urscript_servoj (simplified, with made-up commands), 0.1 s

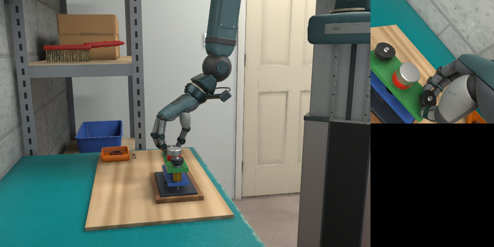R joints 44 66 107 -34 -2, 458 -364 99, 4 -7 -100, 73 -68 8, 20, tips 9 29 124, 24 63 125, 6 64 125. Torso joints 855. Base. Camera 1235 104 350, -86 -47 -21, -48 88 -1
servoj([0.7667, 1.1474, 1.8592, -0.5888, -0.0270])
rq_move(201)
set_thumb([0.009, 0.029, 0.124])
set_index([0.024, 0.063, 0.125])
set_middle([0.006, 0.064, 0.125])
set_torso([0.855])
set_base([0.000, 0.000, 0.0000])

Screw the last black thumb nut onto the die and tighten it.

servoj([0.7754, 1.1497, 1.8634, -0.5990, 0.1076])
rq_move(241)
set_thumb([0.024, 0.066, 0.108])
set_index([0.021, 0.044, 0.118])
set_middle([0.005, 0.047, 0.117])
set_base([0.000, 0.000, 0.0002])
